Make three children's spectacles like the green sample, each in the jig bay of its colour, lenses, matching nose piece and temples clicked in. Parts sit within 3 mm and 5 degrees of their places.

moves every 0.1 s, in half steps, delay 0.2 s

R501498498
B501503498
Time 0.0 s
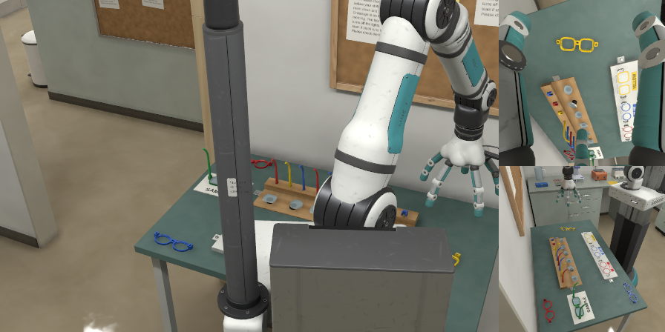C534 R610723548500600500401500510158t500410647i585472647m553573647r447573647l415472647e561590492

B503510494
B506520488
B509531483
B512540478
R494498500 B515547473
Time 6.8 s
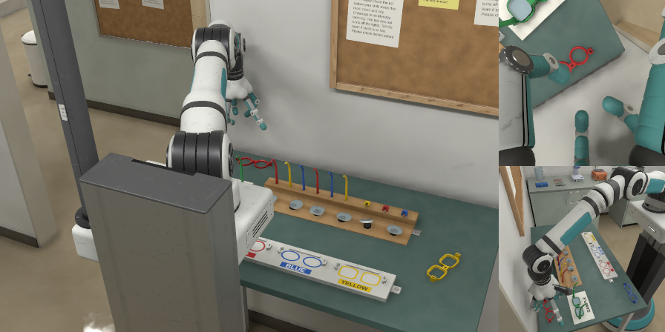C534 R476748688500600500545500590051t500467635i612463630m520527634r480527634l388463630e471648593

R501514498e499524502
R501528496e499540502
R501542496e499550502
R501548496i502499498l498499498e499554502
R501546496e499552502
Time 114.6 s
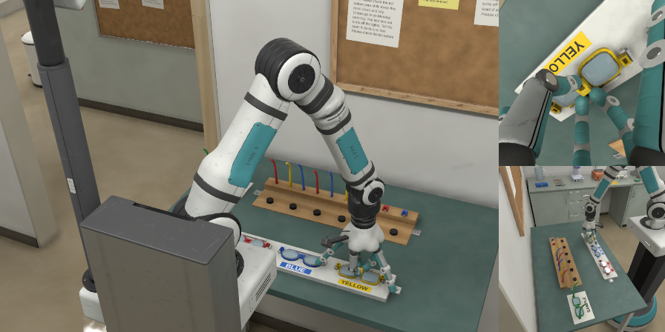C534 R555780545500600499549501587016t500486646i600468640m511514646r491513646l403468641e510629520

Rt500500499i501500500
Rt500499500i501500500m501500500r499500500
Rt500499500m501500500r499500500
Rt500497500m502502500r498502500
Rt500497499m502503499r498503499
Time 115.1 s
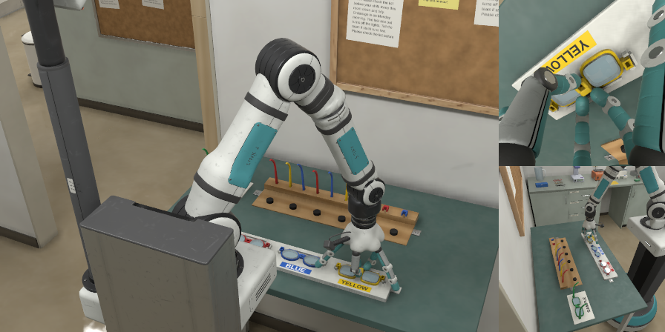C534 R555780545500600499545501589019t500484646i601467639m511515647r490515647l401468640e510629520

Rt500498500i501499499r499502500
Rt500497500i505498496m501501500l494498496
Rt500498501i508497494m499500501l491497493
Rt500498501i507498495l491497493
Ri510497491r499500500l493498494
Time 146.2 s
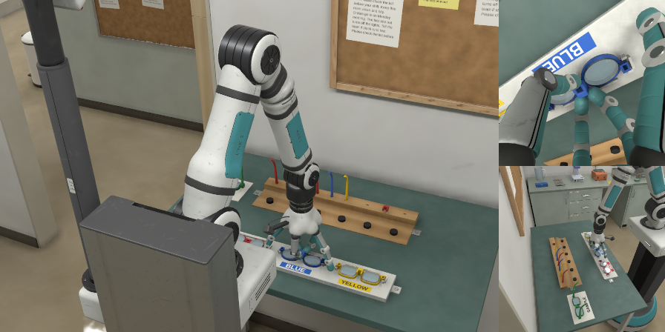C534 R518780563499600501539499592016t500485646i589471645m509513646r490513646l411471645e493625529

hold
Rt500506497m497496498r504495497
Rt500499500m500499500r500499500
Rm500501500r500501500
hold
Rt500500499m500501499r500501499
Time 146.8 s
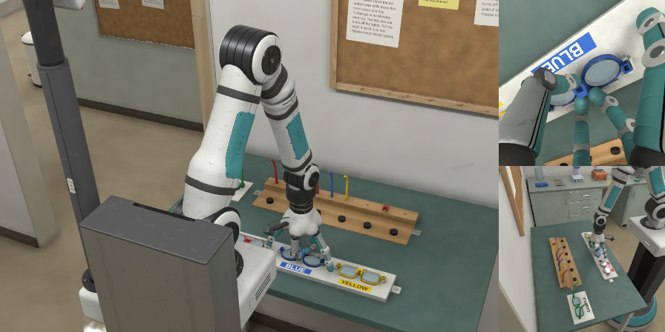C534 R519780563500600501539499592019t500483646i589471645m510514647r489514647l411471645e493625529

Rt500499499i502499499m501501499r499501499l498500499
Rt500497500i503499499m502503500r498503500l497499499
Rm502502500r498502500
Ri508498496l492497496
Rt500499500i513496492l487496492
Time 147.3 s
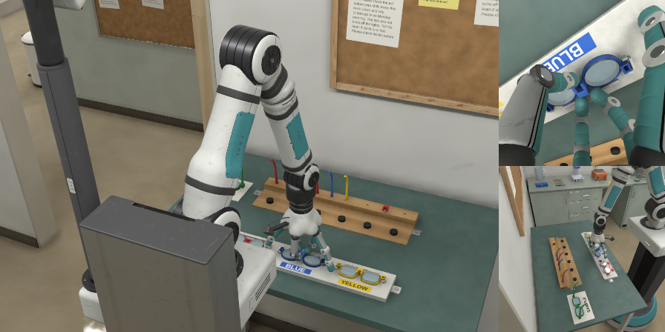C534 R518780563500600501539499592025t500480646i591471644m512517646r488517647l408470644e493625529

Ri513496492l484495489
Rt500499500i512496492l487496490
Rt500499501i509497493l491497492
Ri507497494
Rl497499497
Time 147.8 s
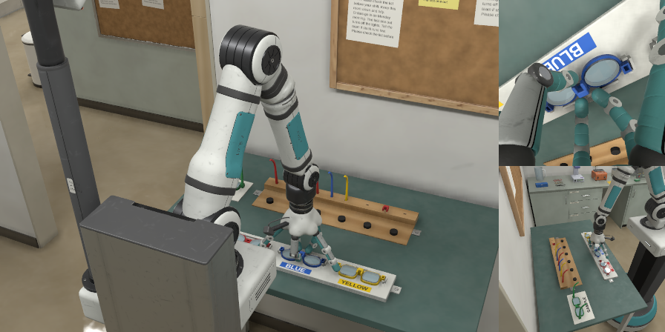C534 R518780563500600501539499592026t500479646i607466634m512517646r487517647l392465633e493625529

R501494498l498499498
R499484498i501500499
R498478493500504500500t500504500m498498500r502498500
R497482487498510499500t500505500m498497500r503496500
R498490485498512499500t500506500m498496500l499500500
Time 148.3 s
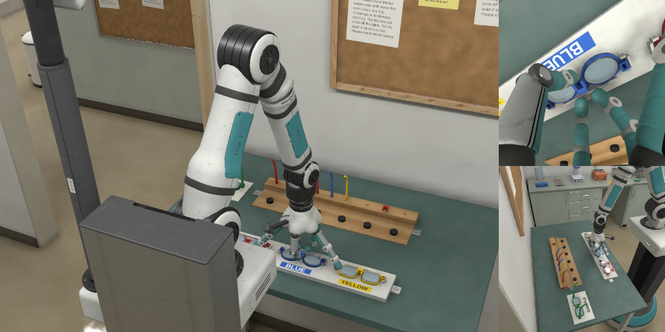C534 R518778562500600501540499592026t500479647i612464630m512517646r487517647l388463629e491623527

Rm498496500r503496500
R501500498t500503498m499498499r502498499l501501501
R501502498t500507496i496501503m496495497r504495497l504502504
R501504498t500501500i500500499m500501500r501500500l500501500
Rt500503499i499500500m498498499r502498499l501500500
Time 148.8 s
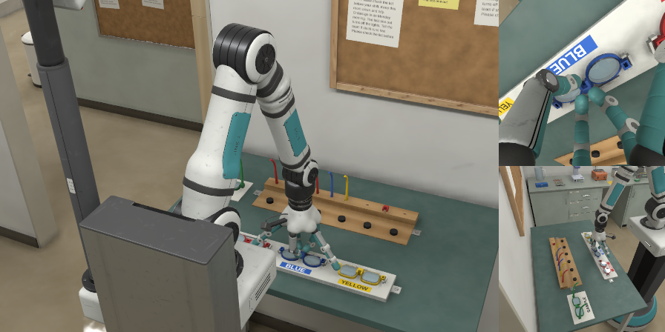C534 R518777561500600500545500589012t500487645i612464630m509512645r491512646l388464630e490622526

R501504498t500505497i497501503m497496497r503495497l505501504
R499510498t500509495i497501503m495493496r505493495l506502505
R499514498t500495503i502499499m501501502r499502502l497499498
R500514500i504499497
R501514498m502506505
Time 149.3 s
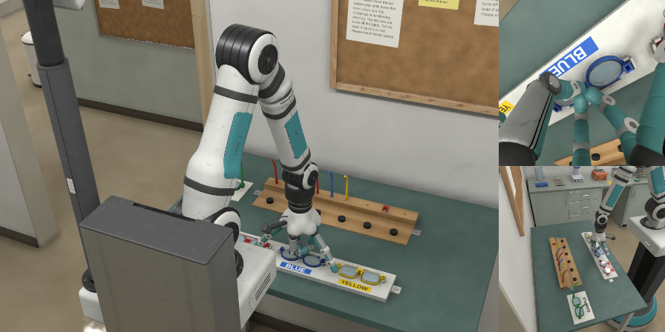C534 R518779561500600500545500589000t500494642i609465633m507507643r494506643l393465634e491623527

R499514496m503508505r497508505
R499508496m503509506r497510506
R499496496m504511507r496511507
R501490498t500496500m507514507r493515507
R500488500t500493500m509516505r493513503
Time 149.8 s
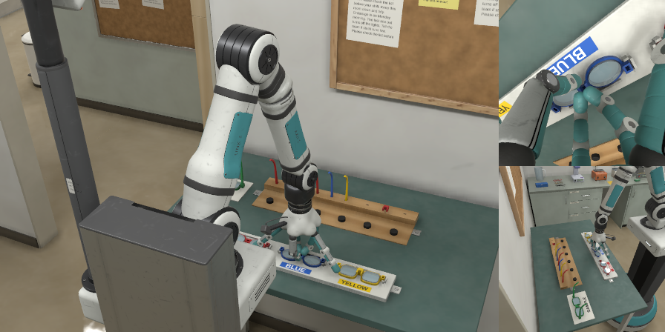C534 R518778561500600501545499589009t500485647i613464629m507509645r493508645l387463629e491623527

R501492502m508514503r493511501
R506498508m503504499r497503499
R506502508m499496498r500498499
R503506503m498494497r501496499
R501510498m498495498
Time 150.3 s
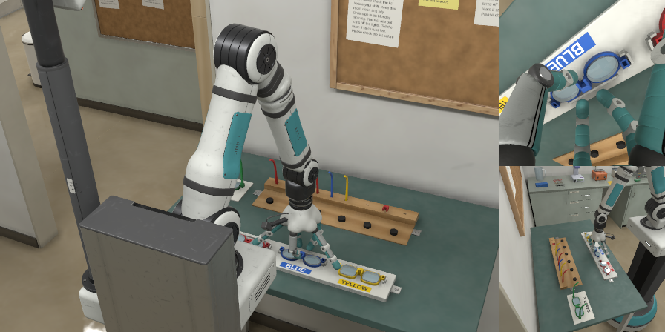C534 R519777562500600500545500589033t500479647i613464629m515522649r486521648l387463629e491623527

R501510498
R501510498
R501508498
R501504498
hold
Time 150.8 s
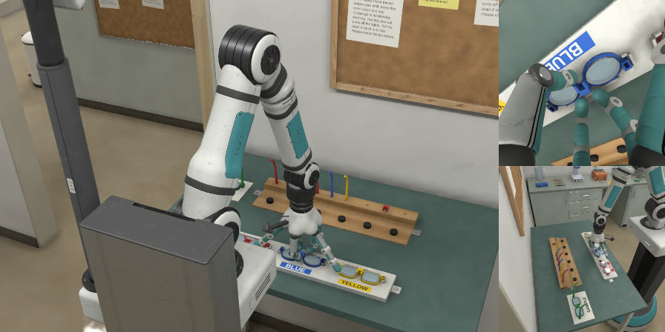C534 R519780562500600500545500589028t500479647i613464629m513518647r487518647l387463629e493625529

hold
Rt500504500m498497500r503496500
Rt500506500m497496500r504495500
Rm497496500
Rt500506499m496495499r501498499
Rt500502499m498498499r502497498
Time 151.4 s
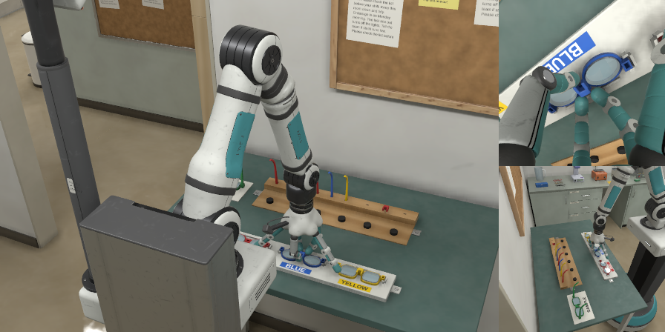C534 R519780563500600500545500589021t500483647i613464629m511516647r489515648l387463629e493625529

Rt500506496i499500501m496495496r505494496l501500501
Rt500509494i495501504m494492494r508491494l505502505
Rt500509495i493502506m495492495l507502506
Ri494502505m495493496r507492495l507502506
Ri494502505l506502505
Ri494502505l506502505
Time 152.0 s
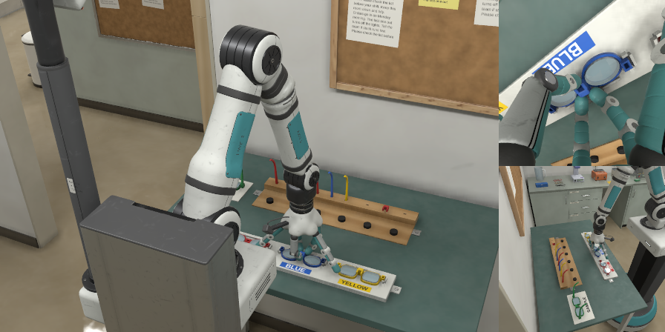C534 R519780563500600500545500589017t500485646i608465634m510514646r490514647l392465634e493625529

Ri494502505l506502505
Ri494502504l504501503
R499496498i497501502
R499492498
Ri498501501
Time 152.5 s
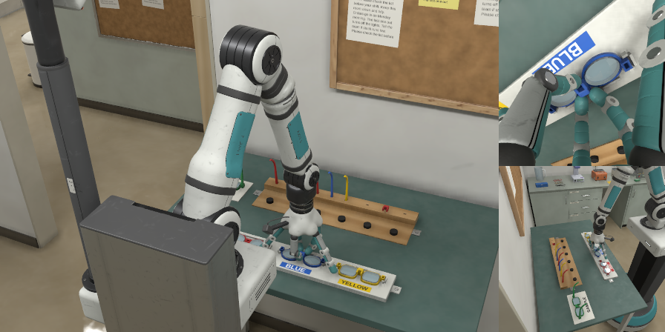C534 R519780563500600500545500589017t500485646i600467640m510514646r490514647l399467640e493625529

hold
hold
R501502496i497501502
R501504496t500506497m496495497r505494497
Rt500502499i499500500m499498499r502498499
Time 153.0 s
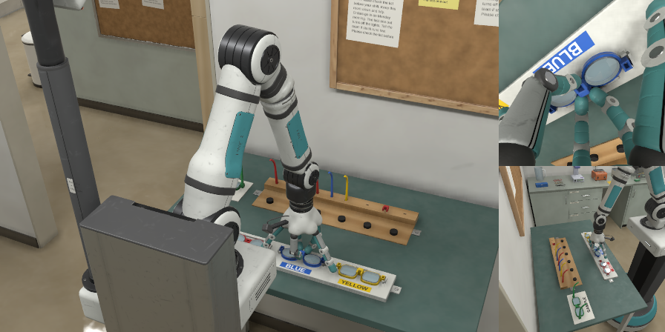C534 R519780563500600500545500589017t500485646i596469642m510514646r490514647l400467640e493625529

R499500498t500499500i501500499m501500500r500500499
Rr500501500
Rt500499500m500501500r500501500
Rt500499500m500501500r500501500
Rt500497500m502502500r498502500
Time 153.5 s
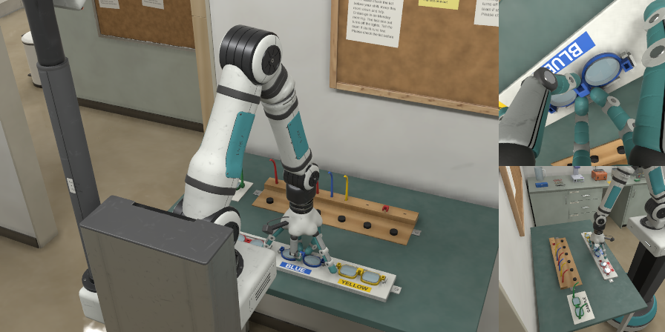C534 R519780563500600500545500589021t500483646i596469642m511516647r489515647l400467640e493625529

Rt500496500m503503499r497503499
Rm502502499r498502499
Rt500498500i508497495m500501500l494498496
Rt500499500i512496492
Rt500499500i512496491
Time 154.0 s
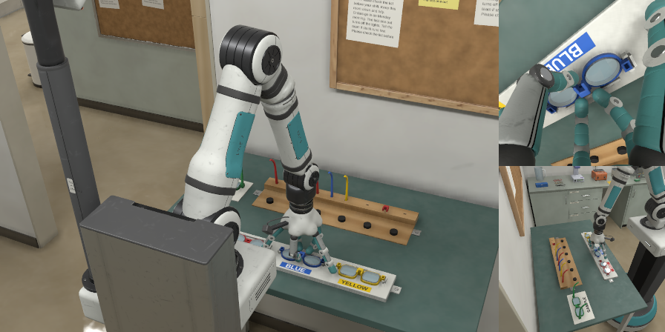C534 R519780562500600500545500589027t500480646i596469642m513518646r487518647l400467640e493625529

Ri508497493r501500500l492497493
hold
Rl493498494
R502496499t500499500m501500500r500501500l493498494
R514482508l496499496
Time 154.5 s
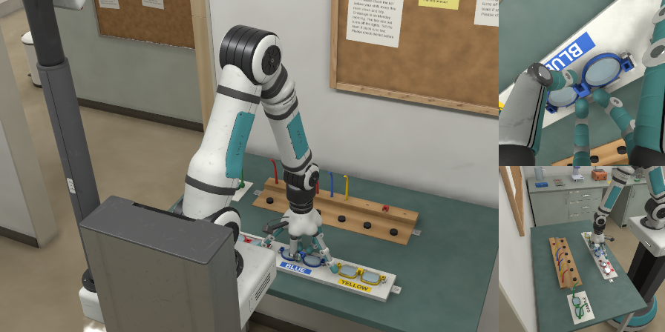C534 R519780562500600500545500589028t500478646i607465634m513518647r487518646l393465635e493625529

R530470518l497499497
R560472539
R588482559l496499496
R600490568
R602494569l497499497
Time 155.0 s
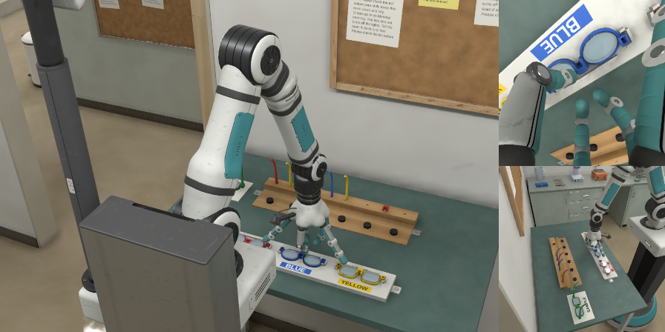C534 R529775569500600501545499589030t500477646i607465635m514518647r487519646l390464631e496626530

R600494568l497499497
R600494568
R600494566
R600494566
R598494568
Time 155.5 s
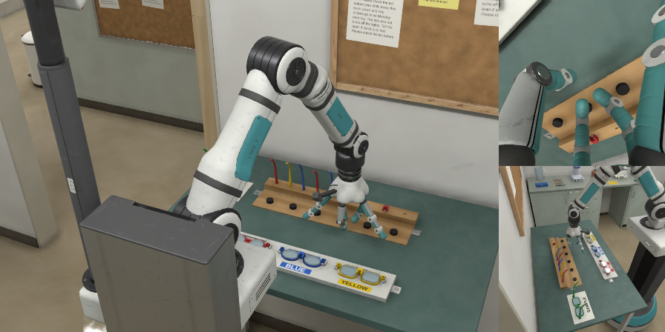C534 R557774589499600500545500589030t500477646i607465635m514518647r487519647l389464630e510639540

R591496562
R565504544
R537510524
R516506510
hold
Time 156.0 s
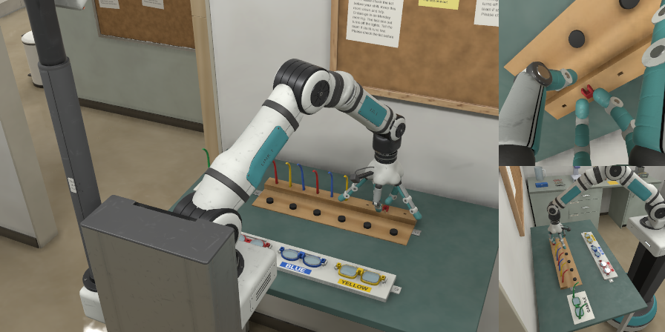C534 R580774605499600500545500589030t500477646i607465635m514518647r487519647l388464630e520654547

hold
hold
R504508509500498500500
R506518516
R503524511
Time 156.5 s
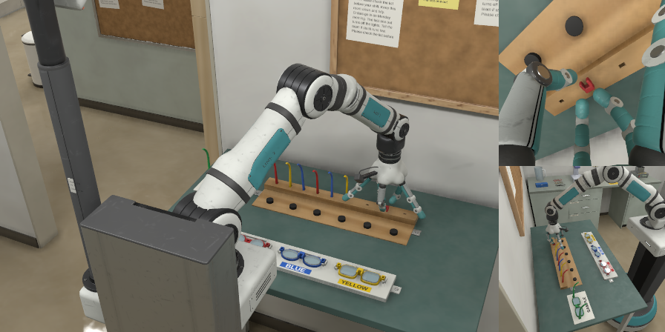C534 R581775606500600500545500589030t500477646i607465635m514518647r487519647l388464630e521656548

R501520502
R501510498501500498500
hold
hold
hold
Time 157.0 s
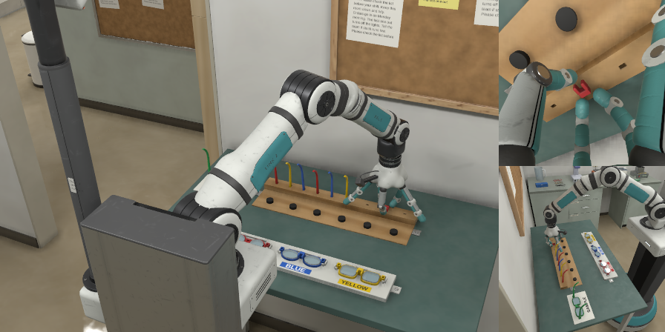C534 R582780608500600500544500590030t500477646i607465635m514518647r487519647l388464630e522659550

Rt500503500i506498494m498497500r501497500l499500499
Rt500505500m497496500r502496500
Rm497496500
Rt500505500m496496500r503496500
Rt500505500m496495500r503496500
Rt500505500m499500499r500499500
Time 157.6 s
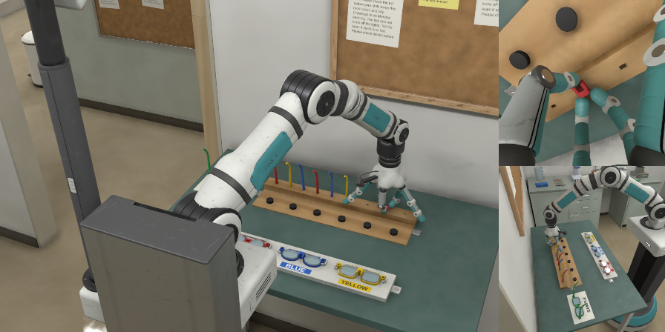C534 R582780609500600500544500590022t500482646i608465633m511515647r488516647l390464631e522659550

Rt500502498i504499496m497497497r502497498
Rt500507495i502499498m495493495r505494495l500500499
Rt500511493i499500501m492488493r508490493l503501503
Rt500512493i496501503r508490493l506502505
R499492498i495502504r507490494l506502504
